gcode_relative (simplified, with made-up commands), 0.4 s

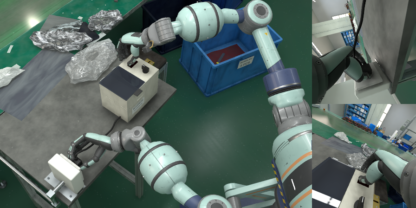R 567 -511 156, 21 7 -98, 73 -68 11, 20, tips 16 30 124, 21 64 125, 4 65 126, -12 65 122. L 737 -165 66, 73 55 -40, -61 79 -3, 29, tips 17 -22 125, 21 -67 127, 4 -66 126, -12 -51 118. Camera 571 362 1088, -8 -58 -81, -100 9 4

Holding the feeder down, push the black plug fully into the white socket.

T1 G91 G1 X0.0 Y0.0 Z0.0 A0.0 B0.0 C0.0 S31.8
T1 M100 (thumb) -1.1 -0.2 0.4
T2 G91 G1 X7.0 Y7.9 Z0.3 A0.0 B0.0 C0.0 S14.2
